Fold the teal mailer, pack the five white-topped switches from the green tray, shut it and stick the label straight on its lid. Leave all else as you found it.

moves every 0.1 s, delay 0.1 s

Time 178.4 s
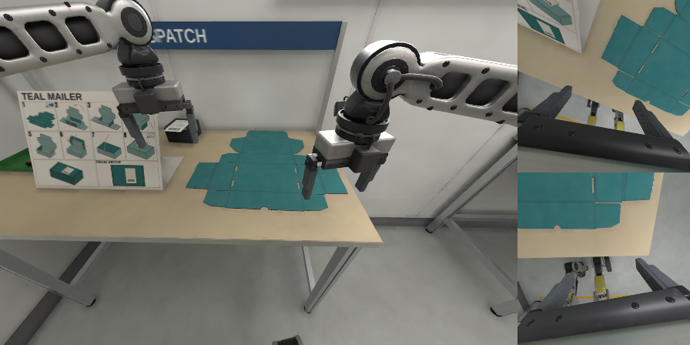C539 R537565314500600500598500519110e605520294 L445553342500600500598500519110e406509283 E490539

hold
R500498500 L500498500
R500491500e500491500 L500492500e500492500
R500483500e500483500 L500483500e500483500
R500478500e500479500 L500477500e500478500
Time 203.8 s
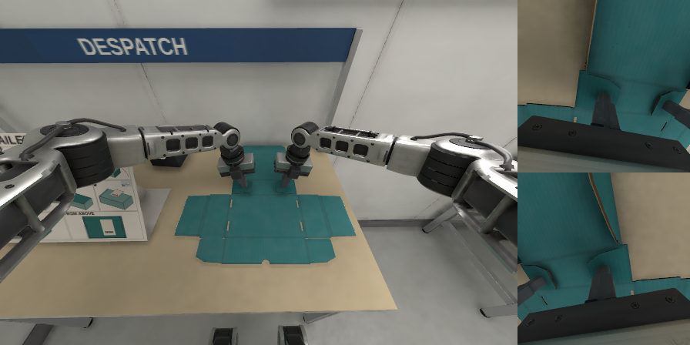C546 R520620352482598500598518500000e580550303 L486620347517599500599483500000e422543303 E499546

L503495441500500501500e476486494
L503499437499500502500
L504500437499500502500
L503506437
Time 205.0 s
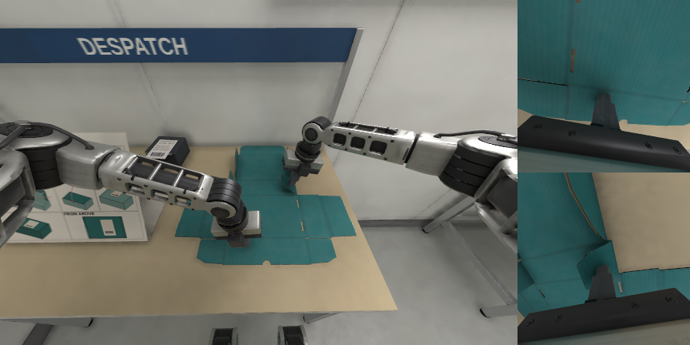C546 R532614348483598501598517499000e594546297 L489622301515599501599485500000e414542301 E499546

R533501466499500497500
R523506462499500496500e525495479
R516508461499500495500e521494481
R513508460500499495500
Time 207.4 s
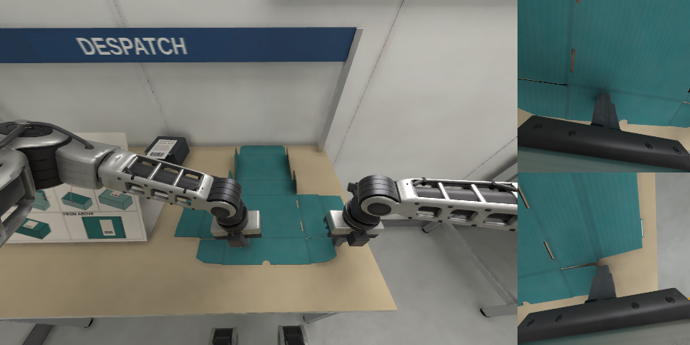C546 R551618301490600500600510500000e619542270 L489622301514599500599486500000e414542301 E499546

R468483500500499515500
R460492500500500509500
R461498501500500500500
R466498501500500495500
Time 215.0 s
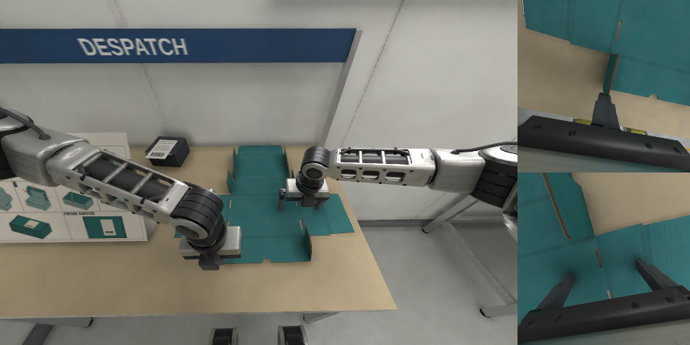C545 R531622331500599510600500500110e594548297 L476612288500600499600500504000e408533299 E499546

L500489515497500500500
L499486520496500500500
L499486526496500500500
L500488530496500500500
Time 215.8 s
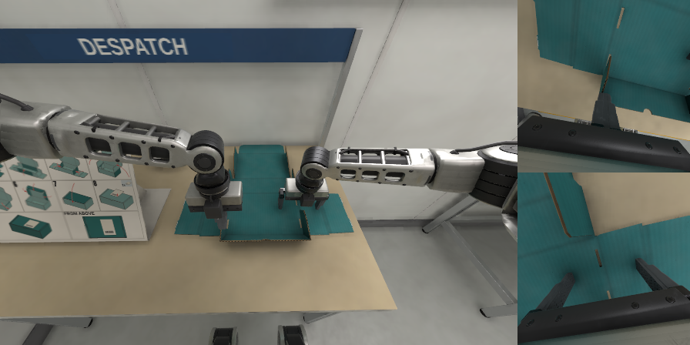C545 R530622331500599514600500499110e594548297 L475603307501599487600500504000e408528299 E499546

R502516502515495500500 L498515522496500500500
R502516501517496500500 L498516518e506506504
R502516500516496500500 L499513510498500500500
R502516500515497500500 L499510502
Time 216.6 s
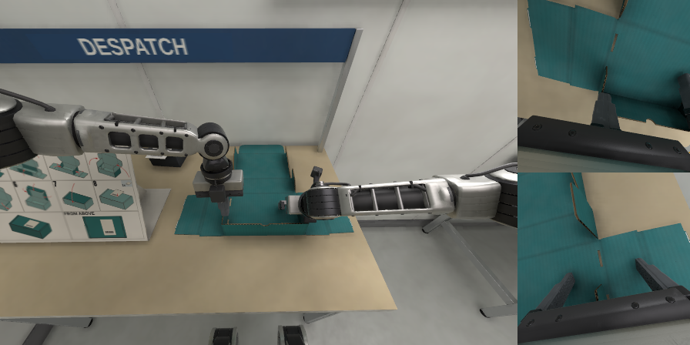C545 R530621331499585552600500501110e599552292 L475604314501599484600500504000e410529300 E499546

L499480526503500500500
L499489553507500501500
L499498564509500501500e518497508
L498502566511501500500
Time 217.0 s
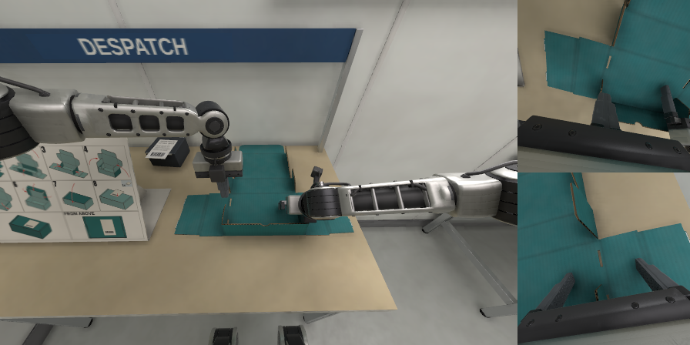C545 R530621331499585552600500501110e599552292 L474599332500600492600500504000e414527301 E499546

L498503567512501500500
L498505565512500501500
L499511557511500501500
L499520545509500500500e521513506
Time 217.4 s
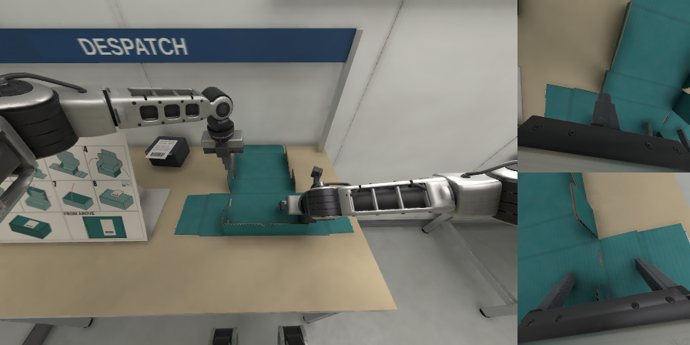C545 R530621331499585552600500501110e599552292 L473601359500600509600500504000e423530305 E499546

L500531525505500500500e514515502
L501536507e507518500
L501524492e497508499
L501509485501500500500
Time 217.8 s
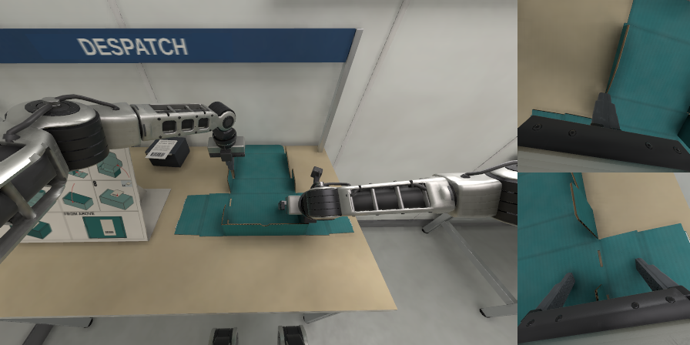C545 R530621331499585552600500502110e599552292 L473612364500599514600500504000e427536305 E499546

L501499486503500500500
L501496486504500501500
R503517500 L502492484507500501500
L502489481510500500500
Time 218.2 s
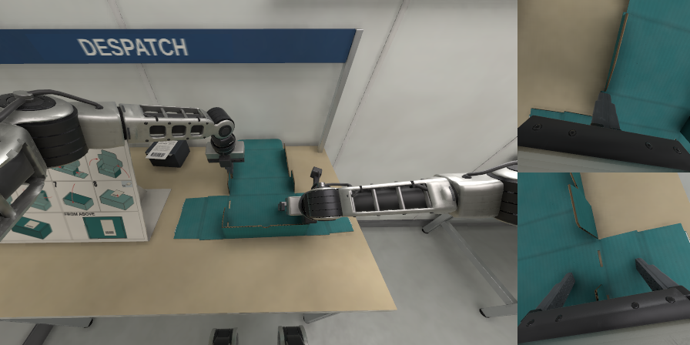C545 R530621330497585552600500505110e599552291 L473609359499597524600500504000e420532304 E499546

L502488476511500500500
L502491473512500500500
L502496471512500501500
L502501469512500501500
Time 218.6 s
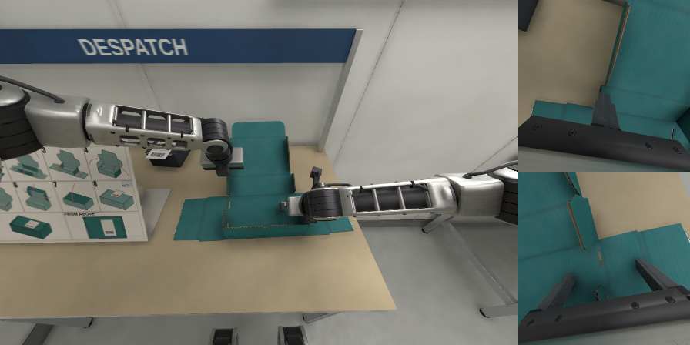C545 R530621331497585552600500505110e599552291 L473602349498590544600500504000e412526301 E499546

L502507469512500501500e495502498
L501512471511500500500e497508499
L501516474509500500500e501514501
L501518479507500500500
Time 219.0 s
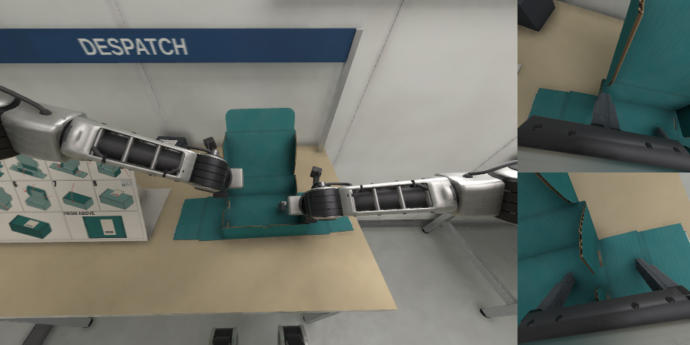C545 R530621331497585552600500505110e599551292 L474602336497578562600500504000e411528300 E499546

R504513499500502500500 L500515490
R504510499501502500460 L500511498
R504510499501502500460 L499508502499500500500
R503510499500502500460
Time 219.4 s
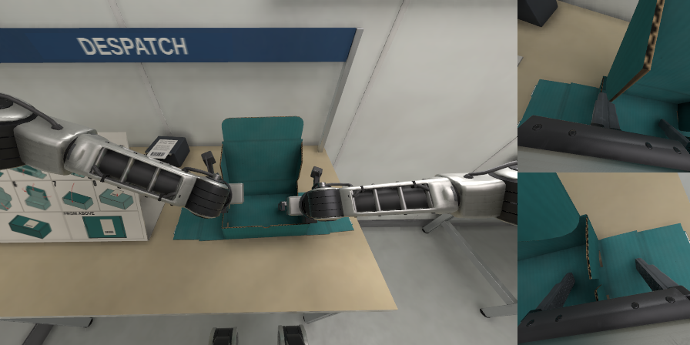C545 R531621331498585553600500504081e600552291 L474604333498576565600500504000e411530300 E499546

R500510498500501500460 L499508503
R499510498500500500460
R500510498500500500460
R500510498500500500468
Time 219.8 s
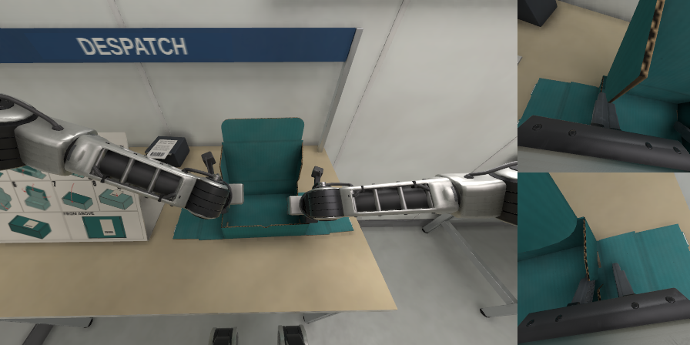C545 R530621331498585552600500504004e599552291 L474605333498576565600500504000e411531300 E499546

R500510498501500500500
hold
hold
L499494497
R503509499 L496483489498500500500
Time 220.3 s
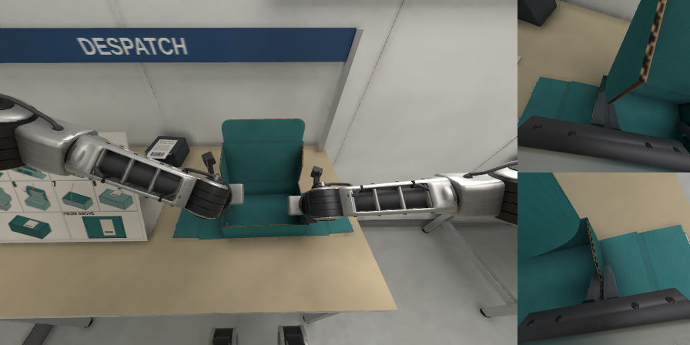C545 R530621330498585552600500504002e599552291 L474605333498576565600500504000e411530300 E499546

R503505500 L483484478493500500500e478484488
R503501501 L467495469487500500500e464484478
L460504465482500500500e458487471
R501501501 L459508465480500499500e457491465
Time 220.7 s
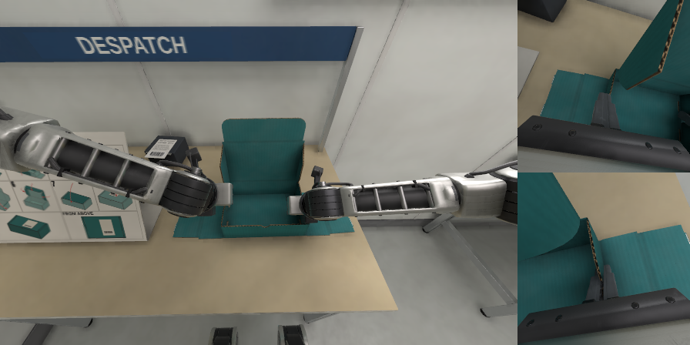C546 R530620330498585553600500504002e600551290 L464600321498585553600500503000e397523291 E499546

L457514471482500499500e460497462
L455520481487500500500e462511459
R500504500 L453525490491500500500e465519456
R500506500 L454528496494500500500e471522458
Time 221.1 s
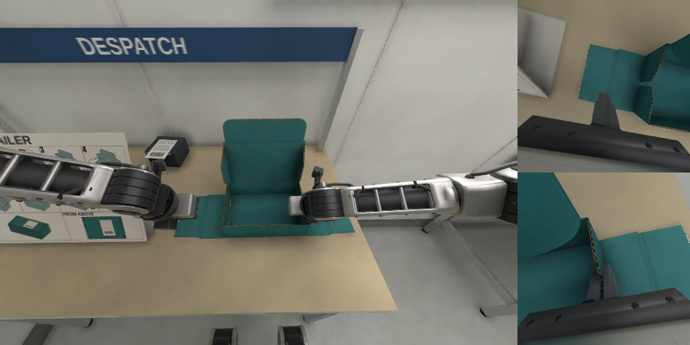C546 R531621330498585552600500504002e600552291 L445607310499595532600500503000e380527272 E499546

R500507500 L466529499497500500500
L480528500498500500500
L492518500
hold
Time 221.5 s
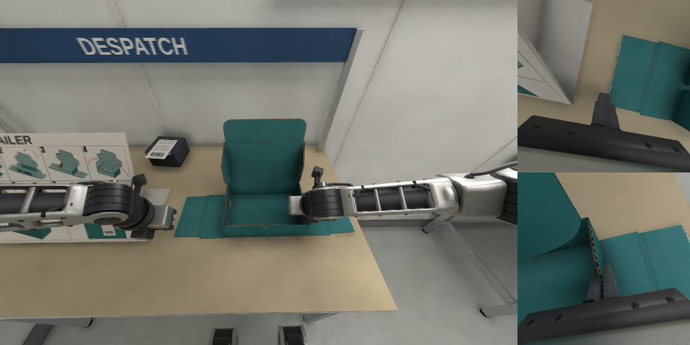C546 R530621330498585552600500504002e600552291 L432619310500596527600499503000e376533265 E499546

hold
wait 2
L500501501
R501507500501500501500 L500504502
R501507501501500504500 L500510503
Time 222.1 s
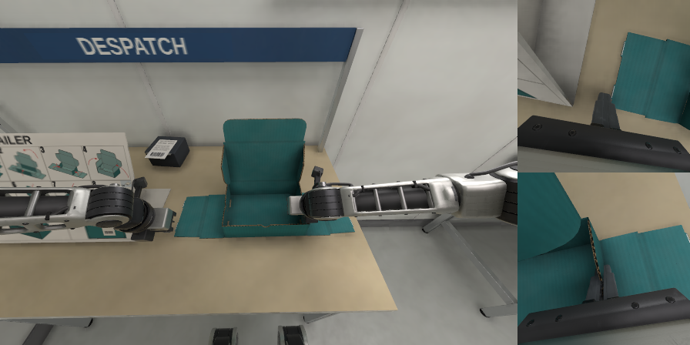C546 R530621331498585552600500504002e600552291 L432619310500596528600500503000e376533265 E499546

R501507501501500505500 L503511502e503508505
L509507502e503509506
L510502501e504507506
L510501501
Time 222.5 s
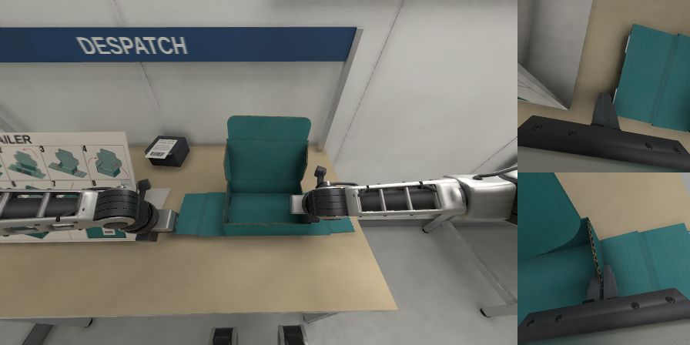C546 R531621331494585552600504504002e601551289 L433622311499596528600500504000e377536268 E499546

L507498501500501498500
R500507500 L507493501500502495500
R499507500501500500500 L507487501501503492500
R499507500501500499500 L508482501501503489500
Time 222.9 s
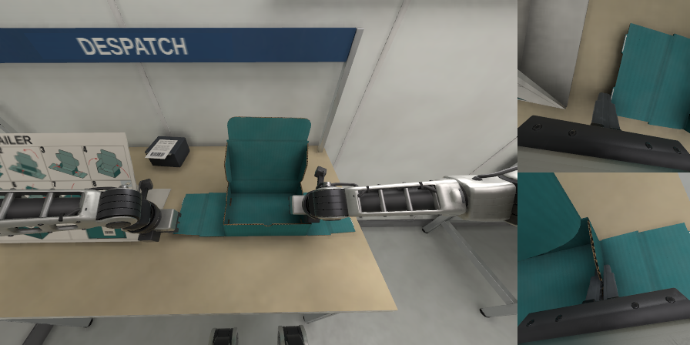C546 R531621331495585552600504504002e601552289 L434620310503596527600496503000e375535264 E499546

R499507500501500498500 L511478502500504488500
R499507500501500498500 L514475504500504487500
R499507500501500499500 L515474507502504487500
L515475511504504488500
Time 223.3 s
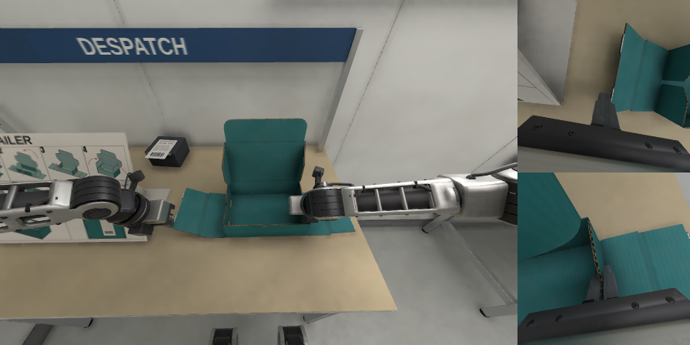C546 R531621331498585552600500503002e600552291 L439611311521594527598479498000e372532257 E499546

L517478515506504489515
L518482519508504489500
L521487522509503491540
L526491523508502495500e508499522
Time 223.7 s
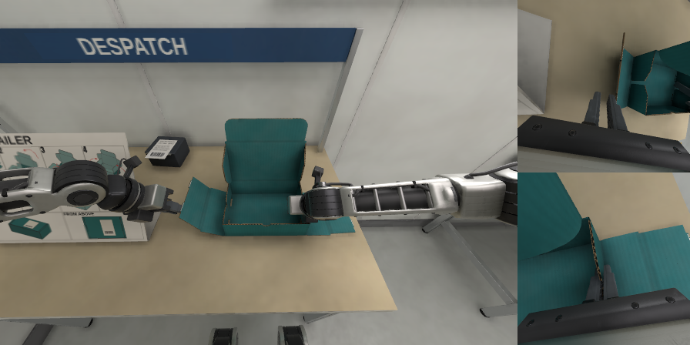C546 R531621331499585552600500503003e600552291 L446602318537586535593464489029e372532257 E499546

L532493523506502497526e514498532
L538497523504501499500e519500539
R498507499 L536497517503500500510e520503535
L529493508503499500500e515502524
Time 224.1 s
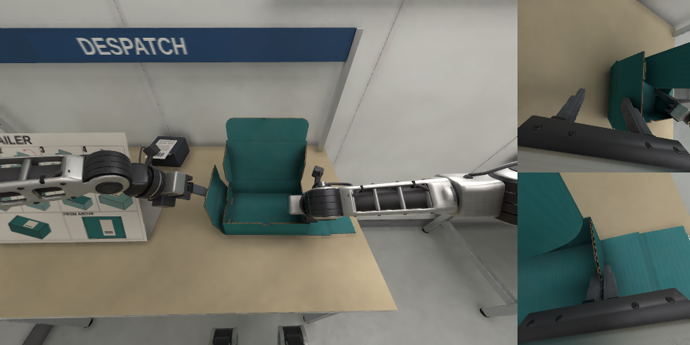C546 R531621331499585553600500502003e599552291 L460599327541582540591462484074e379532272 E499546

L522496502503499500497e512502517
L522504501503500499500
L523513501502501500507
L521516501501500501500
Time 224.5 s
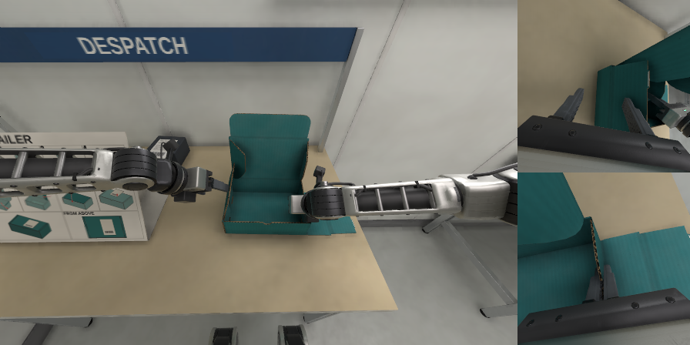C546 R531620331499585553600500502003e600552290 L470598328541580544591463484070e384534279 E499546

L519516500500498504500
L516516498499496509496
L512516497499493513483
L506517497500490517500
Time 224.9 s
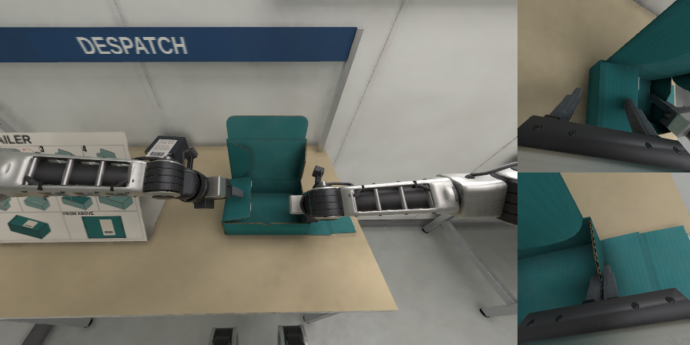C546 R531620331499585553600500502003e600552291 L477605328531583545595471487060e395538289 E499546

L500518498502490519493
L498520497502491518500e538507522
L496522498502493513493
L493521499503496507500
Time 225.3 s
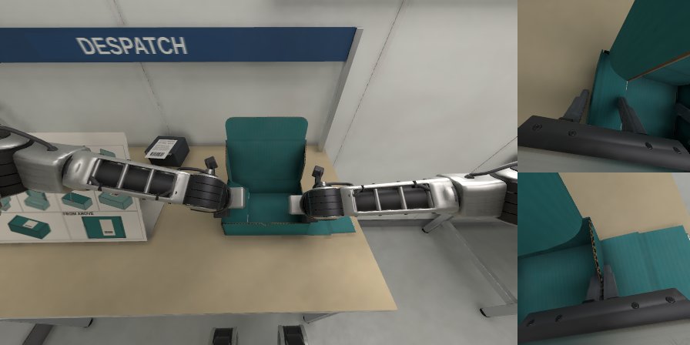C546 R531621331499585553600500503003e599552291 L478613326502586550600496501045e409543298 E499546

L492517500503499502488
L493510501502500501500
L494504501501500500484
L494500500501500500500
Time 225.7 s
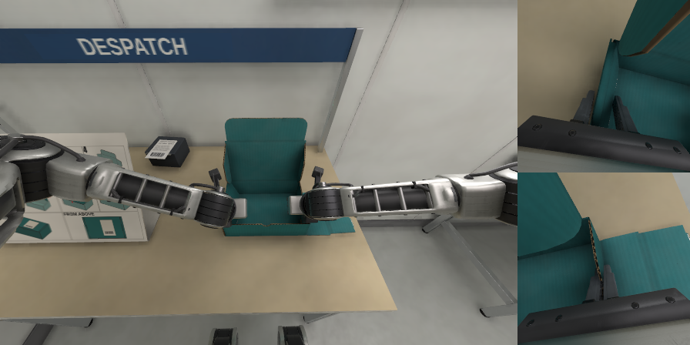C546 R531621331498585553600500503003e599552291 L476618326499584554600499503027e409546297 E499546

L493499501500500501490
L494497502500499502490
L496496502500499502490
L498498502500500502492
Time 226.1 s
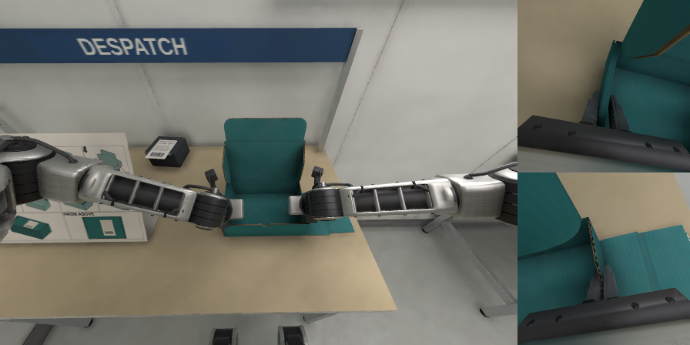C546 R530621331498585553600501503002e600552290 L474617326500584555600498503014e407545296 E499546

L499502501500500502493
L499506501500499501494
L501509501500500500495
L501512501500500500495
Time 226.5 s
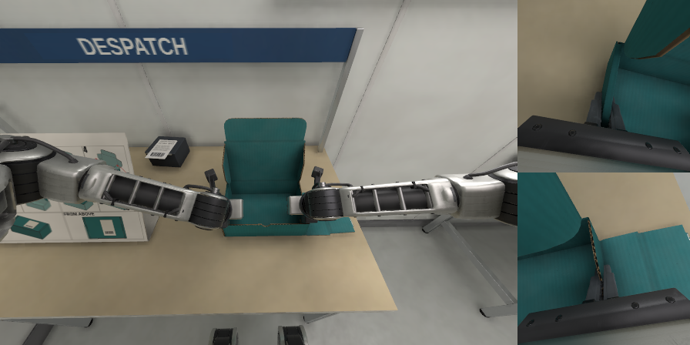C546 R531621331498585553600500503002e599552291 L474618326498584555600500503009e407545297 E499546

L501516501499500500495e504506501
L501520501e505508501
L501520501499499500510e504510500
L501519501499499499503e503508500
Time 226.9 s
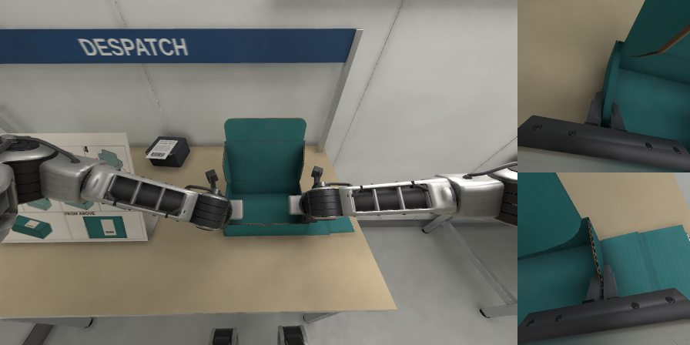C545 R531621332498585553600500503002e599552291 L474619327498583555600500502009e408546297 E499546

Le503507500
hold
hold
hold
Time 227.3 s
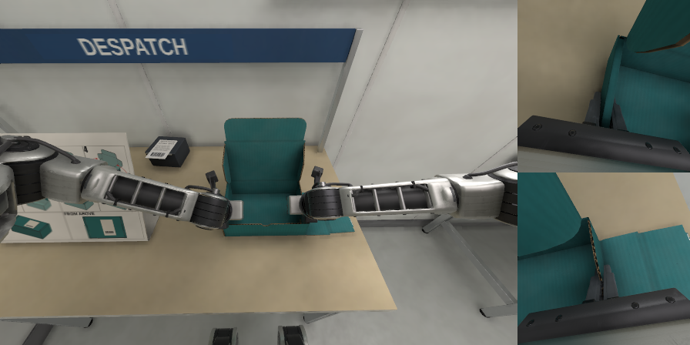C545 R531621331498585553600500503002e599552291 L474620326500585553600499502012e408545297 E499546

hold
R500499499500499500531 L499509502503499501488
R500490497 L499507502
R500473488 L500506502503499501500
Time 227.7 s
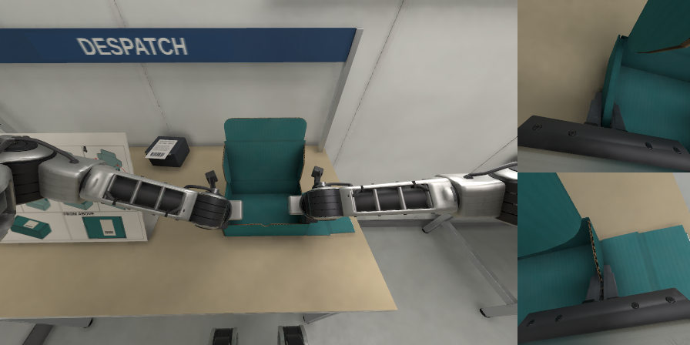C546 R531619330498585552600500503032e600551290 L474620326499585552600499502009e407545296 E499546

R501461478e510483497
R501459472e508482498
R504462475e509481497
R520477490495500500500e520481484
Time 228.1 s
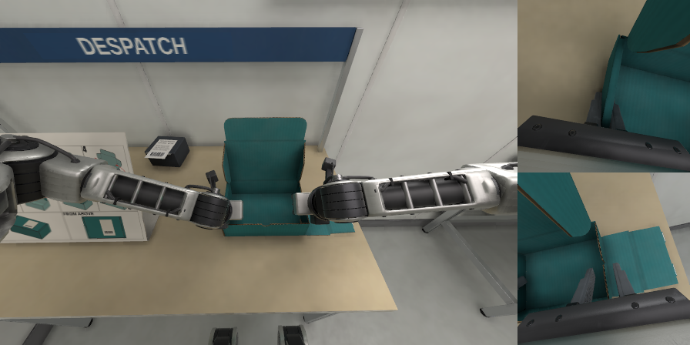C546 R532601319498585553600500504033e604544289 L474620326499585552600500502009e408545297 E499546

R538494505490501499467
R546506514487501499500
R546512517485500500500
R545517516485500500500
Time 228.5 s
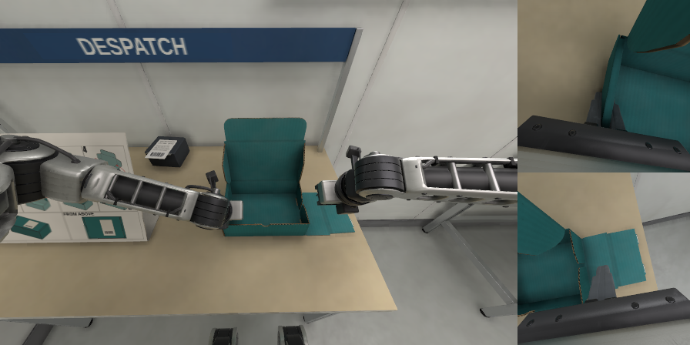C546 R550602324499593536600500503000e616538276 L474620326499585552600500502009e408545297 E499546

R544521514485500500500
R543525512485500499500
R540526510487500499500
R528527506491500500500
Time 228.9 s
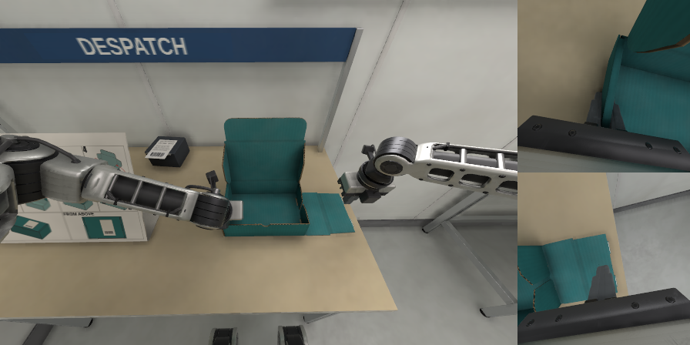C546 R569613329499599515600500503000e618538272 L474620326499585552600500502009e408545297 E499546

R515526504495500500500e496504506
R506516502
R501505501
hold
